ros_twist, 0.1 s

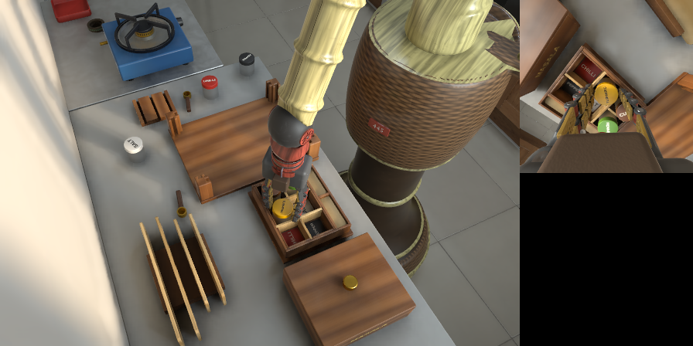R 529 -31 71, 0 0 -100, 39 -92 0, 55. Base. Camera 935 281 917, -42 -40 -82, -69 72 0

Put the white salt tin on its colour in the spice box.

twist: {linear: {x: 0.005, y: 0.000, z: 0.083}, angular: {x: 0.00, y: 0.00, z: 0.00}}
gripper: {position: 0.055}
cmd_vel: {linear: {x: 0.000, y: 0.000}, angular: {z: 0.00}}
